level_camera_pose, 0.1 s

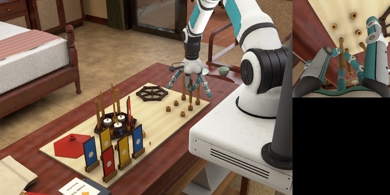R 173 750 1423, 0 100 0, 47 0 88, 8, tips 0 -11 146, 94 -31 143, 8 11 146, -7 10 146, -97 -32 141. Base. Camera 875, -2 49 87, 100 4 0
R543688606500600500547500588008t500500500i500500500m500500500r500500500l500500500 B500500500

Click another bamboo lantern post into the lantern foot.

R540680604500600500547500588004t500522484i498501501m488482486r512483486l503501501
